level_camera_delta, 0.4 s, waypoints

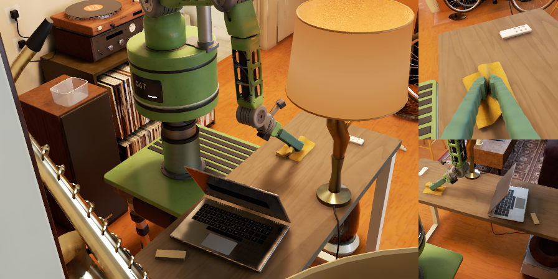R 266 1029 1554, 53 70 49, 68 0 -74, 5. Camera 1057, -3 54 84, 100 5 0

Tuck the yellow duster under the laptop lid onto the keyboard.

R487448490500500500502
